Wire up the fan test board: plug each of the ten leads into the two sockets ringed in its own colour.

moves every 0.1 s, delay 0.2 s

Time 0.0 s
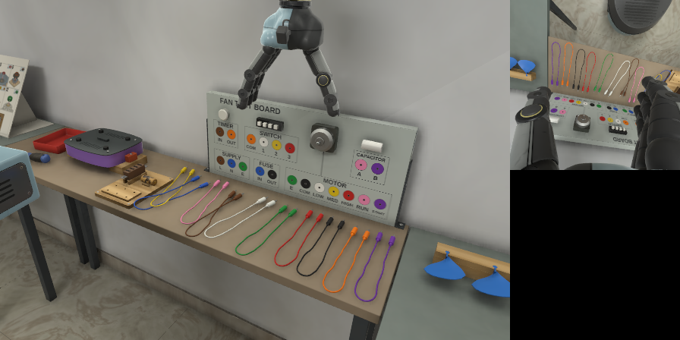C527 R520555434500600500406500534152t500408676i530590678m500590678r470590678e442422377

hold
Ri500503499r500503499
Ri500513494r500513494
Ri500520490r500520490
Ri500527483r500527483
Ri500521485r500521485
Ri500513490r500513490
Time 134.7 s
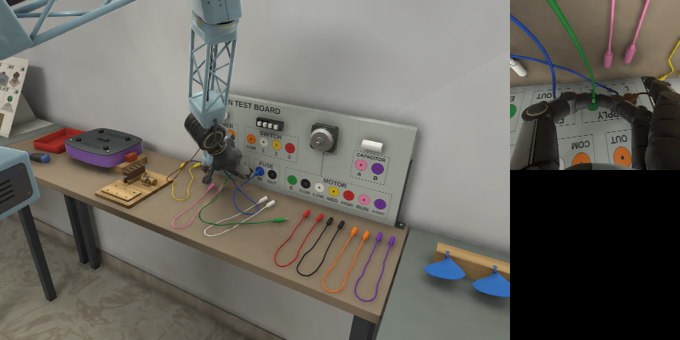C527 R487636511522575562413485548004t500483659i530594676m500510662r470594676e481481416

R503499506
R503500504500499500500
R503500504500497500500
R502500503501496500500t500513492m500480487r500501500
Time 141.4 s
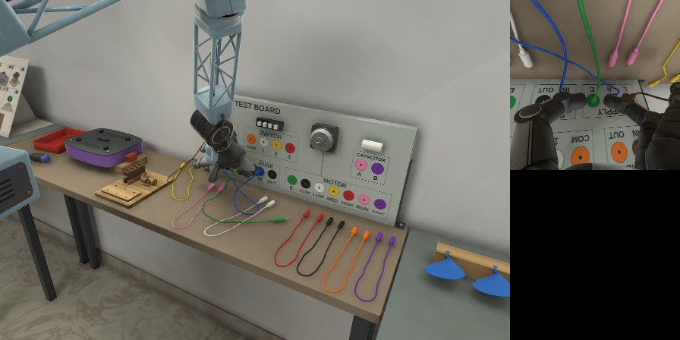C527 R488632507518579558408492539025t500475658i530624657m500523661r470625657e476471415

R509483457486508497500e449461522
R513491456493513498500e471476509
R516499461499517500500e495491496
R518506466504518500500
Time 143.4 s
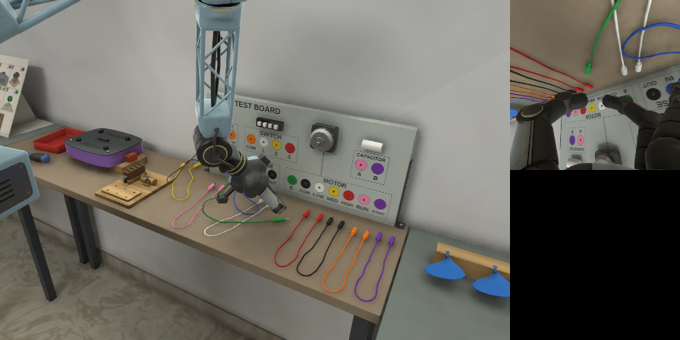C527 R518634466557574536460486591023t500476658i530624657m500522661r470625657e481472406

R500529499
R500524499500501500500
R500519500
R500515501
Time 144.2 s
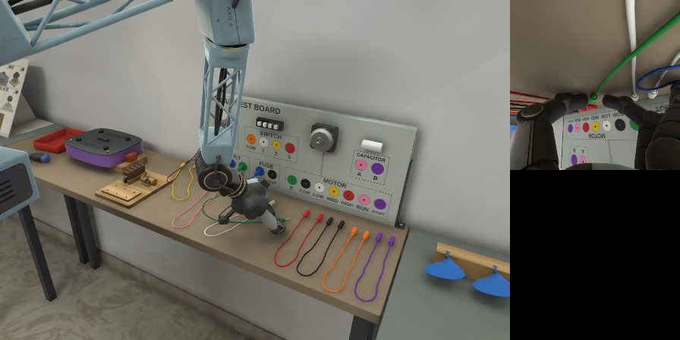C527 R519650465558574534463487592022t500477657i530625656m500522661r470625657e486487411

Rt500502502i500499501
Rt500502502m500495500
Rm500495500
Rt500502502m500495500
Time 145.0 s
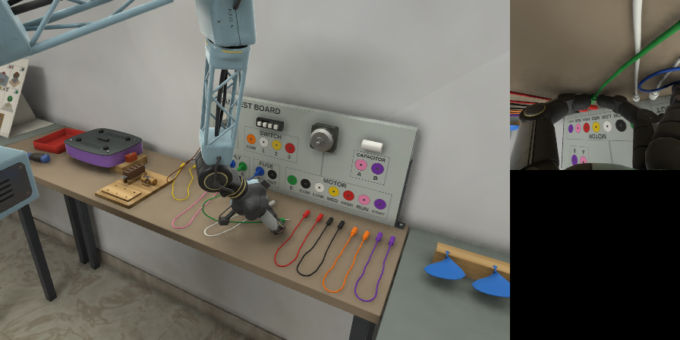C527 R519650465558574534462488592008t500481656i530626655m500513661r470625657e487488411

R498503502i500496504m500494496r500497503
R498497501t500503500i500495504m500494497r500495504
R497490499i500493506m500493497r500494505
R497483496t500505499i500493506m500493497
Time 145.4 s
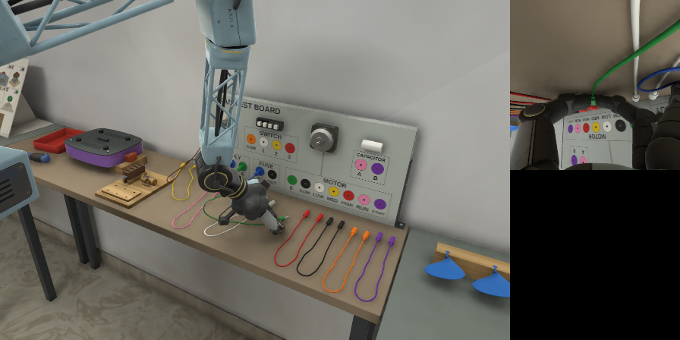C527 R519650465558574534462487592006t500481656i530625657m500511660r470622659e487488411

R496480493t500506498i500494505m500492496r500496503
R496482492i500494505m500491495r500495503e496483492
R497486494t500507497i500494504m500489495r500493505e498487492
R498493497i500494504m500488494r500492505
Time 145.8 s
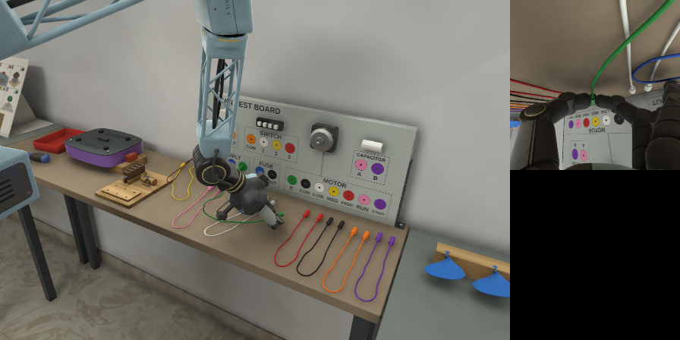C527 R518645464558574534462487592005t500482658i530617663m500510660r470616664e485482409

Rt500508496i500495503m500487493r500493505
Rt500509495i500493504m500487492r500493504
Ri500493504m500486492r500493504
R501499502500497500500t500510495i500492504m500485491
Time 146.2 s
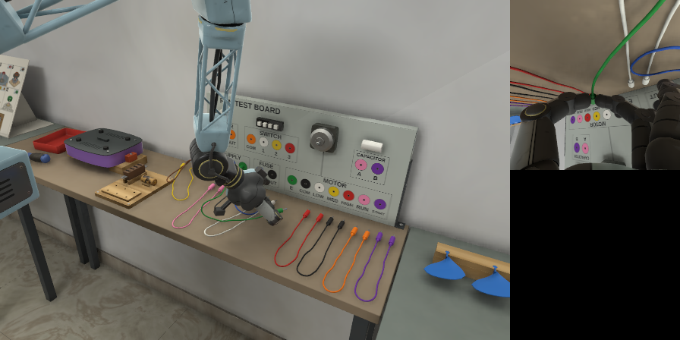C527 R517641462558574534462487592005t500482658i530610668m500510661r470608670e484479407

R502498507500490501500i500493504r500495503
R504496511500485501500t500511494i500493503m500484490r500495502
R504495513499482502500i500495503m500483489r500495502
R503496514499482502500i500498501r500498501
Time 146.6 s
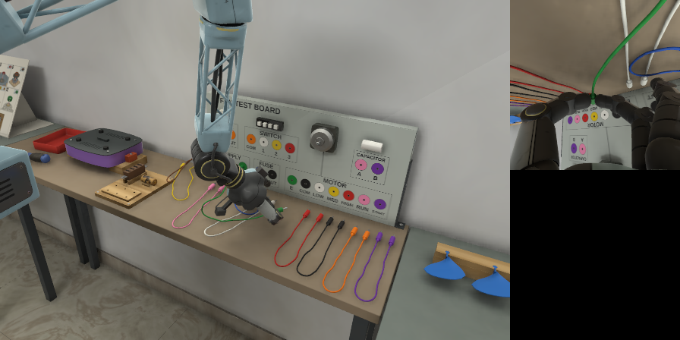C527 R517641464556574537457487590005t500482658i530601673m500510661r470601674e485478406

R503496514499481502500t500512493i500501500m500482488r500501499e510500475
R504496513499481502500i500503499m500481488r500503499e512502472
R504495514499481501500t500513492i500504498m500480487r500504498e512504472
R505495516500482501500i500504498m500480486r500505498e512506474
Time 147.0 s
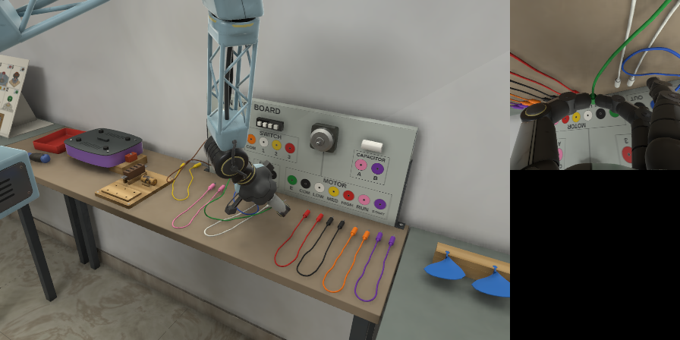C527 R518639470543576548437487576005t500482658i530597675m500510661r470597675e487477399

R506496519500482502500t500514492i500504498m500479486r500504498e513510474
R510496521499484502500m500478485e513512477
R513497525499488501500t500515491
R514497527500493500500m500477484
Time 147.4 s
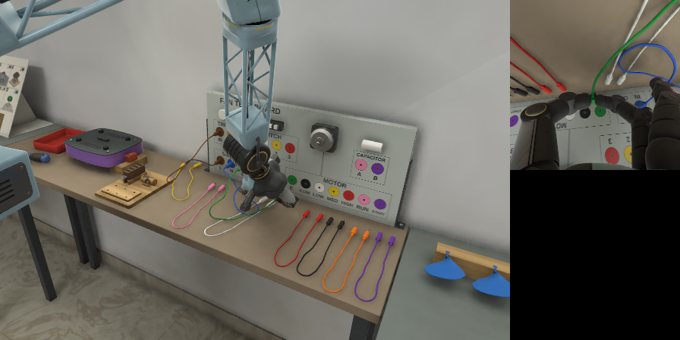C527 R520638477528577557420487558004t500482659i530602673m500510661r470602673e492479389

R512499526t500515490i500499500m500476483r500499500
R510499518501499500500t500514491i500497501m500478485r500495502
R504500509t500510494i500495503m500483490r500493504
R501500502t500511493i500493503m500482488r500494503
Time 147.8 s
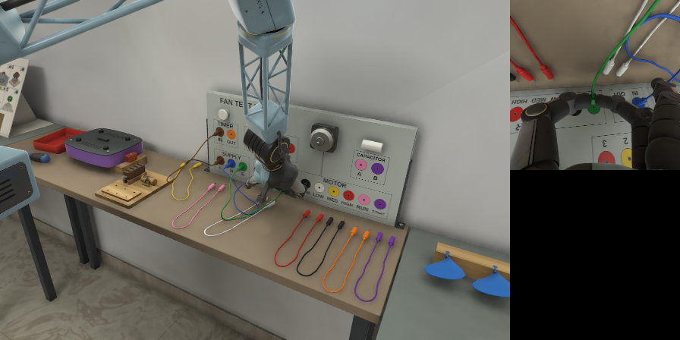C527 R525637487521578559413487548004t500482659i530603673m500510661r470603672e494483388

Rt500510494m500484490
hold
R500499501499500500500
R501499504499499500500
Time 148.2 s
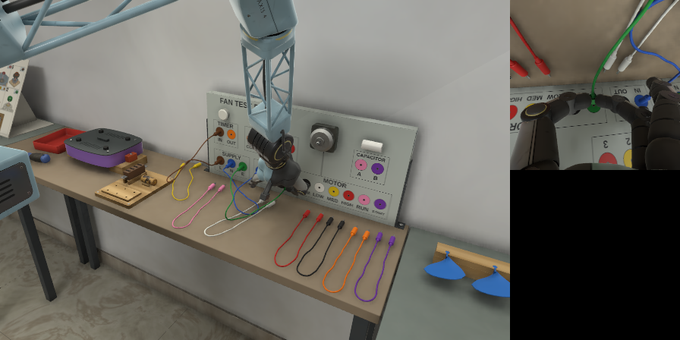C527 R526637489521578559413487548004t500482659i530595676m500510661r470596676e495485389

R502498508499498500500
R504500507499499500500
R504499506
R502500506
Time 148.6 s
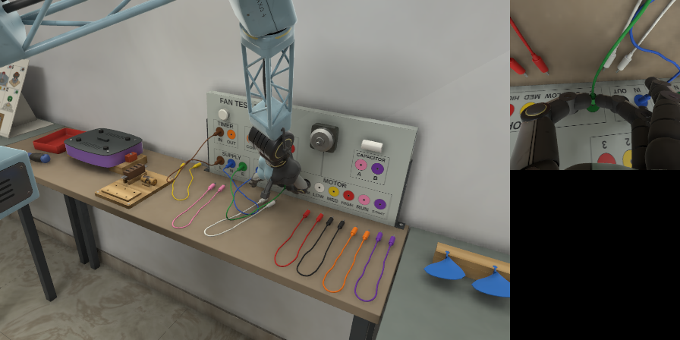C527 R527637491520579559413487547004t500482659i530595676m500510661r470595676e494485390

R502499504500498500500
R501499503500497500500t500511493m500482488
R501499501501496500500
R500500501501496500500t500513492m500479485
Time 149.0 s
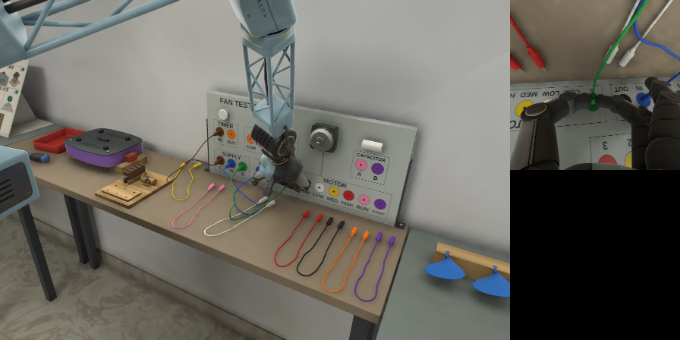C527 R528637493519579558412487546004t500482658i530595676m500510661r470595676e494486391

R500500502501496500500t500515491m500476483
R500500503t500513492i500499501m500479485r500499501
R501500505500498500500t500515491m500476483
R501499507t500517490m500473480r500499500
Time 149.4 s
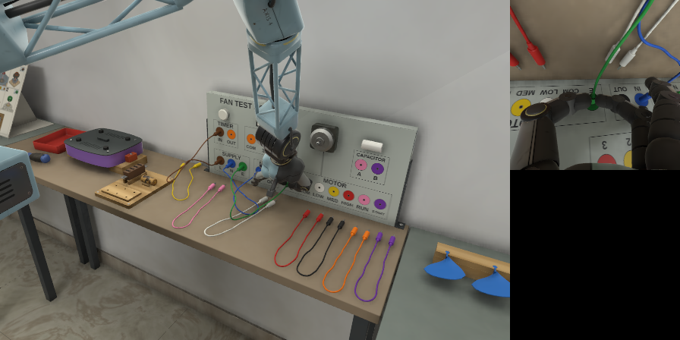C527 R528636493516578560410487541004t500482658i530595676m500510661r470595676e497488387

R501499507t500518489m500471477
Rt500520487m500468474
Ri500501499
Rr500501500
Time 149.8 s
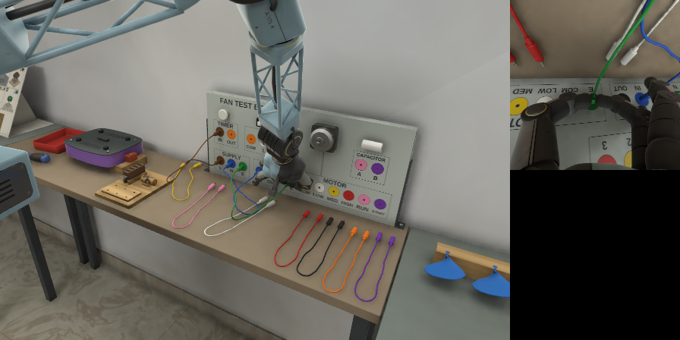C527 R528636494515579560409487540004t500482658i530594677m500510661r470594677e497489386

hold
R500500502t500511494m500482489
R499500501t500501500i500499501m500499500r500499500
R499501499501499499500t500499500m500501500
R498502497503498498500
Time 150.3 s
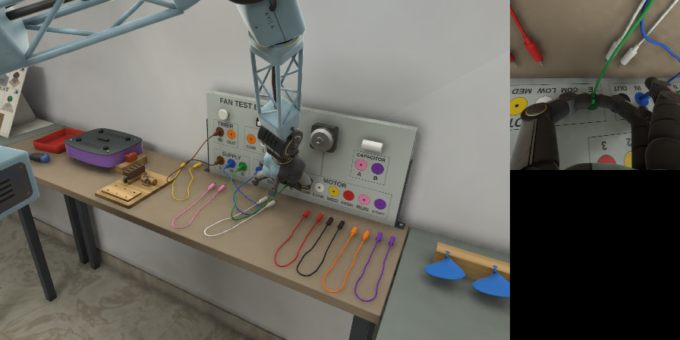C527 R528636494515579560409487540004t500482658i530595676m500510661r470595676e497489387

R497504495504498498500t500498500m500502500
R497506495504498499500i500502499m500502500r500502499
R497506497503498499500t500495500i500509496m500506500r500509496
R498506499i500517491m500508499r500516492
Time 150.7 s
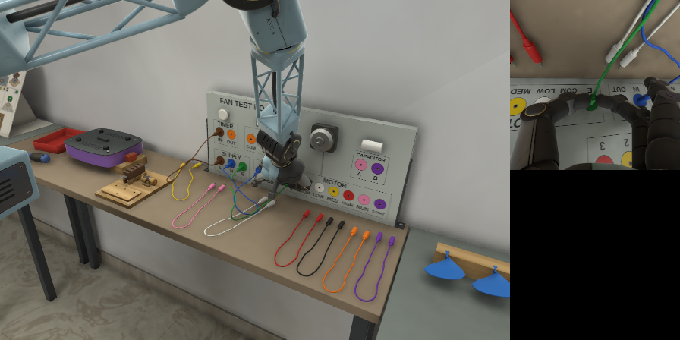C527 R528637494516576563408488538007t500481658i530594677m500511662r470594676e499491383

R499504499t500498500i500517490m500506499r500517490
Rt500501499i500515490m500503499r500516489
Ri500514490r500514490
R500500500t500504500i500512490m500497500r500512491
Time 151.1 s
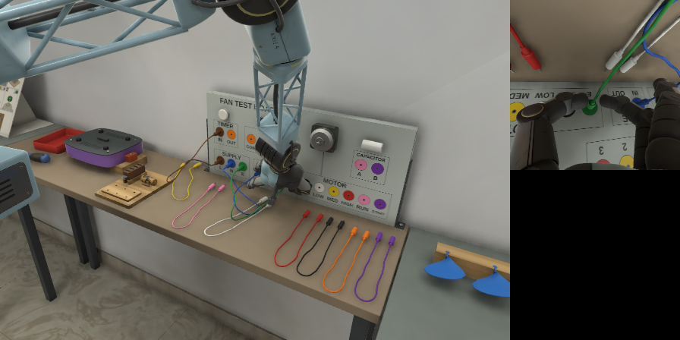C527 R527639493515575565408487536017t500477658i530609669m500518661r470608669e500495380

Rt500506500m500495500
Rt500505500m500495500
Rt500504500m500494500
Rt500503500m500495500
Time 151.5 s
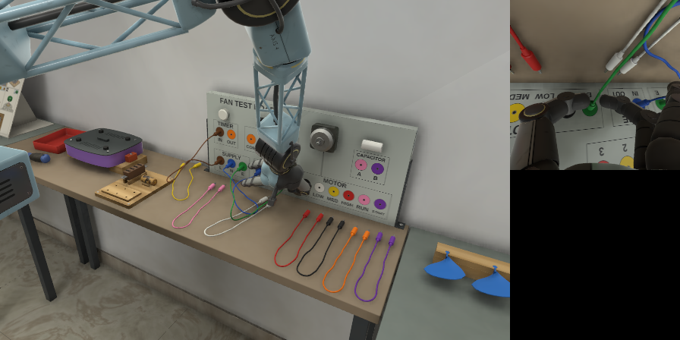C527 R527640493515575565408487536010t500482658i530623658m500516660r470624658e501495380

Rt500503500m500494500
Rt500499500m500494500
Rt500500499m500499499
Rt500505497i500497502m500493495r500497502
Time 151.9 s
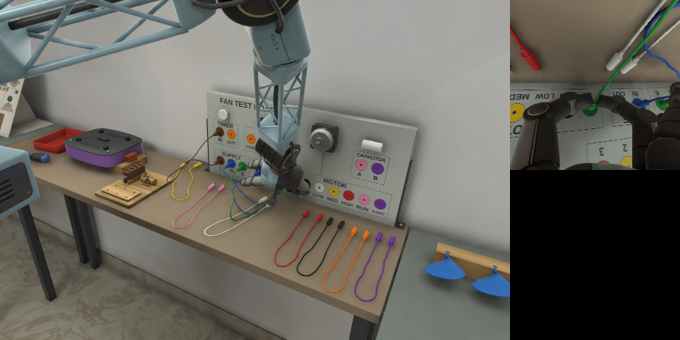C527 R527640493515575565408487536002t500485658i530624657m500510661r470624657e500495380

Rt500510495i500494505m500487491r500493506
Rt500512494i500492506m500483489r500492506
Ri500492506r500492506
R500499501t500507496i500492506m500488493r500492506
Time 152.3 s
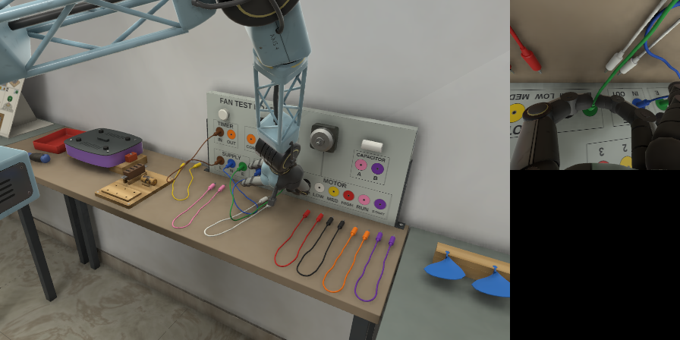C527 R527640493515575565408487536000t500485657i530621659m500508660r470621660e501495380

R501499502t500504498i500492505m500493496r500492505
R501499503i500492505r500492505
R502500505t500506497i500492505m500491495r500492505
R503500507t500507497i500494504m500489494r500492505
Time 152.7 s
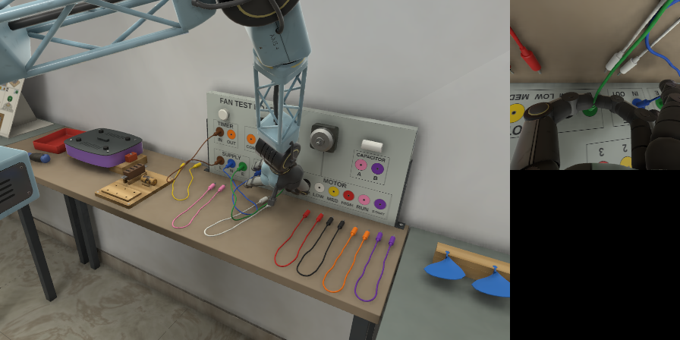C527 R527640493515575565408487536000t500486657i530611667m500508659r470611667e500495380

R503499508t500508496i500494504m500487493r500492505
R504498510i500493504m500486492r500492504
R505499511t500509495i500493504m500484491
R506499511t500510495i500494503r500496502
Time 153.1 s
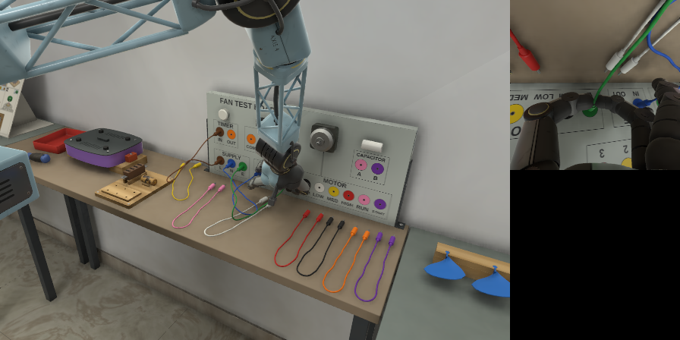C527 R527640494515575565408487536000t500486657i530603672m500508659r470601673e500496381

R504500510i500496502
R503499510t500509496
R503499511
hold
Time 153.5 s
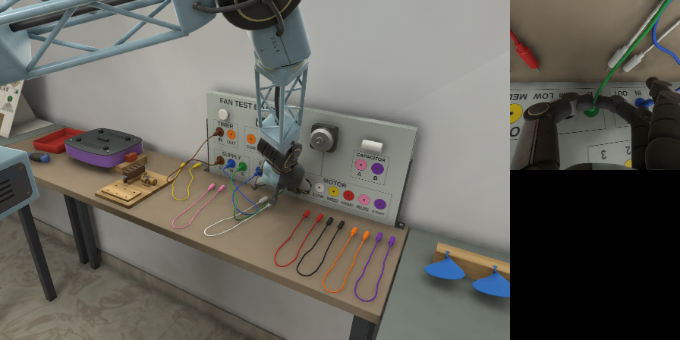C527 R528640495515575565408487537000t500487656i530596676m500508658r470596676e501497382

hold
R502499509t500507498i500502499m500487494r500502499
R501498507t500501500i500514493m500497498r500514492
R501498506t500493502i500521487m500509501r500523486
R501498504t500490503i500524484m500514503r500518489
R500498502t500490503m500514503r500516489
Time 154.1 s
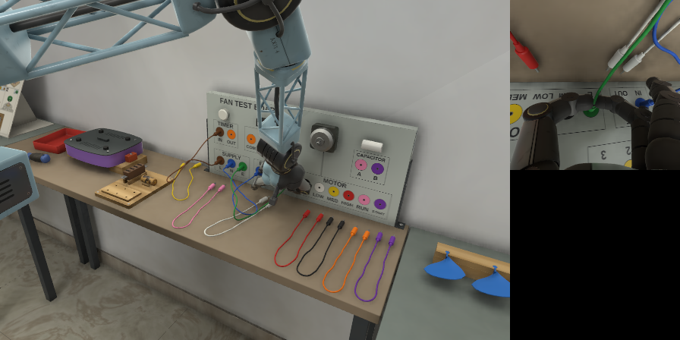C527 R528640495516574565408487537000t500486655i530599674m500508658r470599674e501497382

R499499499t500492502i500510492m500507501r500510492
R498499496500500500500t500494501i500505495m500502500
R498497494t500499500i500504496
R498493490t500501500
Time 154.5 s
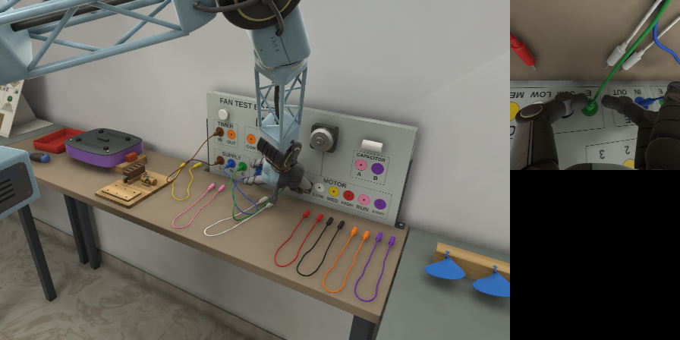C527 R528640496515574565408487536023t500475658i530623658m500522660r470623658e500496382

R497488487499500500500t500502500i500506494
R495486485497499499500i500505496
R496485482494499498500t500501500i500503497
R498483477489499497500i500500499e479458518
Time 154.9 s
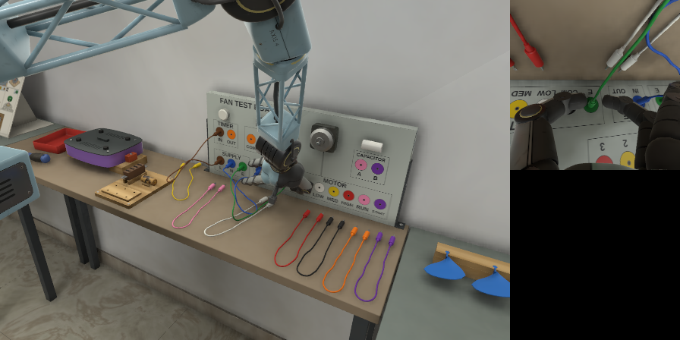C527 R527637492516574565408488537023t500475658i530623658m500522660r470625657e500493379

R501480471485499496500i500499501
R501479465482500495500
R502480460483501495500
R503486455489503497500
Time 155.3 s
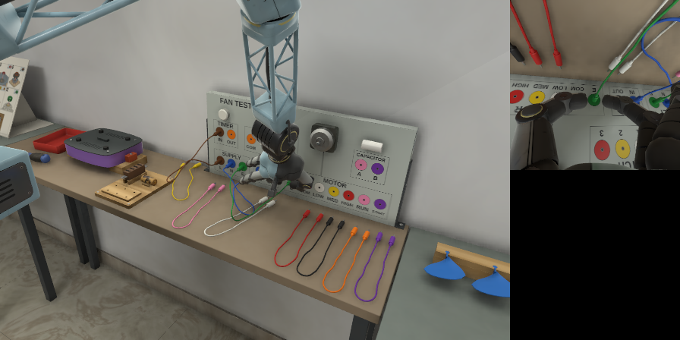C527 R527631482518582555407496536023t500476658i530625656m500522660r470625657e492477385

R506495450497505500500
R513504455504506502500
R518508467508505502500
R522510475510505502500e526524445
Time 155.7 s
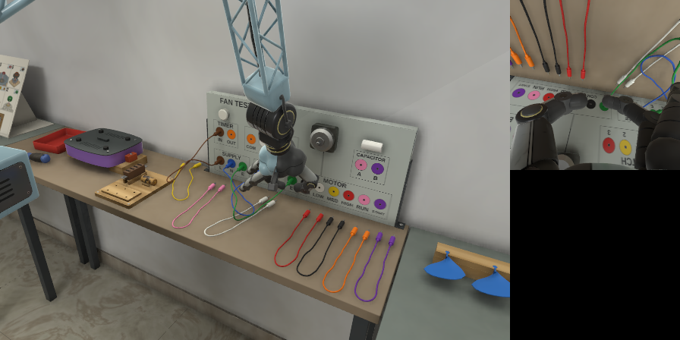C527 R528625464523588542408506539023t500476658i530625657m500522660r470625657e482462389

R530512481512506502500e527533443
R538513486514507502500e527542440
R542513501513506502500e524546456
R539511520510505501500e519543479
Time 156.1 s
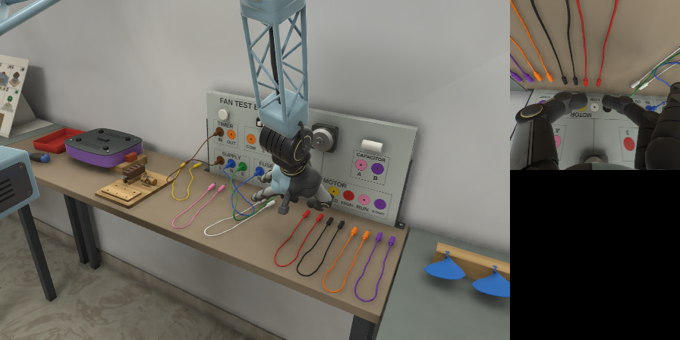C527 R539629452525581553412496548023t500476658i530625657m500522660r470625657e495475362

R530508531506503500500e514535498
R521506528503502500500e509525508
R512503517e504512508
Re501504505
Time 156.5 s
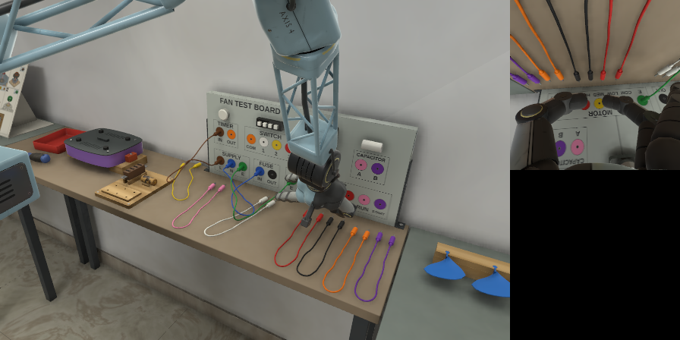C527 R552633459527575560415489552023t500476658i530625657m500522660r470625657e501488356

hold
hold
R498511497501500500500t500501500m500499500
R497522495
